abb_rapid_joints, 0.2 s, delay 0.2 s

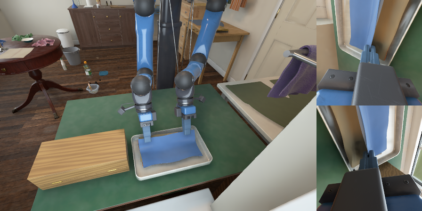R joints 13 24 97 6 -93 -100, 646 -323 61, 47 -1 -88, 88 -1 47, 2. L joints -38 43 64 -17 -84 -54, 649 -148 61, 47 0 -88, -88 1 -47, 2. Torso joints 538. Base. Camera 998 -385 569, -71 21 -67, 25 97 3
T_ROB_R: MoveAbsJ [13.0,24.0,97.0,5.8,-93.5,-100.4], vmax, fine, tool0;
T_ROB_R: g_MoveTo 2.3;
T_ROB_L: MoveAbsJ [-38.1,42.8,64.1,-16.9,-84.0,-54.1], vmax, fine, tool0;
T_ROB_L: g_MoveTo 2.3;
Set_torso [537.8];
Set_base [0.0,0.0,0.0];

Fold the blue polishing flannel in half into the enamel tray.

T_ROB_R: MoveAbsJ [13.3,21.4,98.3,5.9,-92.7,-100.7], vmax, fine, tool0;
T_ROB_R: g_MoveTo 0.0;
T_ROB_L: MoveAbsJ [-38.8,40.6,65.4,-16.9,-84.1,-53.3], vmax, fine, tool0;
T_ROB_L: g_MoveTo 0.0;
Set_base [0.0,0.1,0.0];
